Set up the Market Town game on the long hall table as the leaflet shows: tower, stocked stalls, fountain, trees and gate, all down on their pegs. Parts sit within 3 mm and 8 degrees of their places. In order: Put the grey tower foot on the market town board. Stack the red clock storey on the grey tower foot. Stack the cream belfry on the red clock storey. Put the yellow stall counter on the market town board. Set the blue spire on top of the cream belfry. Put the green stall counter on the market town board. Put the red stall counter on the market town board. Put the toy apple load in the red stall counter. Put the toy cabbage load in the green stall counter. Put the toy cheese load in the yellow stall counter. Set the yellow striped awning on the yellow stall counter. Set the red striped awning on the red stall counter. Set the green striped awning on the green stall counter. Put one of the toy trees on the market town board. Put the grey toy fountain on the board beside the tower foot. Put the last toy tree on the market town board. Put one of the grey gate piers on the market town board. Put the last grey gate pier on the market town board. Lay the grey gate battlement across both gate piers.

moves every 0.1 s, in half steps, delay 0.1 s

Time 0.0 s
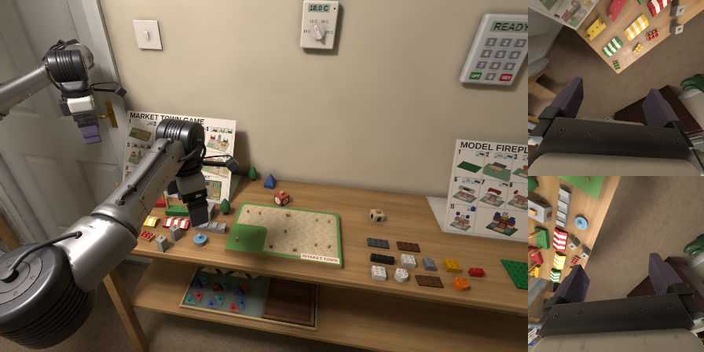C534 R459612378500600500547500412094e430583304 L381592433500600500548500412094e341558504

hold
L500498494500502500500
L504492474500510500500e513484482
L505482444498522499500e527466460
L505474417498530499500e535448438
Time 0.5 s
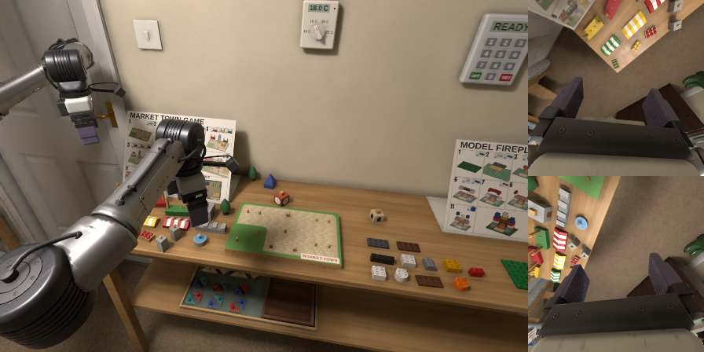C534 R459612378500600500547500412094e430583304 L381591430500600500543500410094e342556502

L501474406500534500500e535440428
L497480414502532501500e530446431
L498488441500522500500e519464450
L498496472500510500500
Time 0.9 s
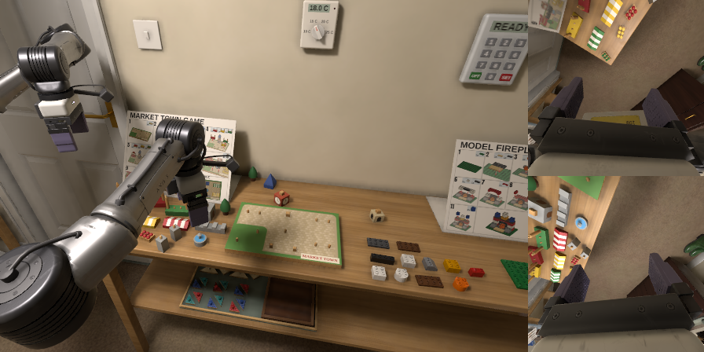C534 R459612378500600500547500412094e430583304 L381586411500600500521500402094e349545488

hold
hold
hold
R485496496500500500460
R465494491
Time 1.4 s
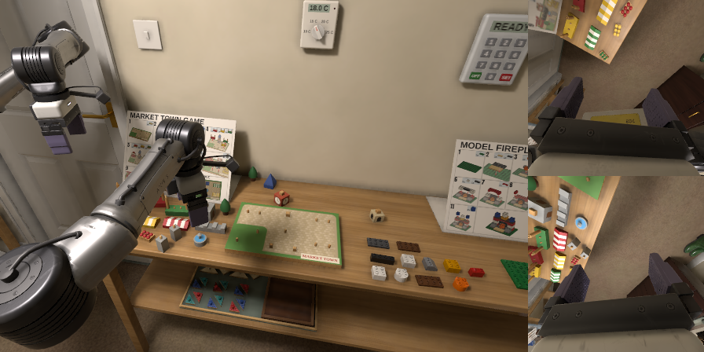C534 R459612378500600500547500412094e430583304 L381586409500600500519500402094e350543485

R439500485500496500500
R416506478500492500500
R399514474500490500500
R391518473499490502500
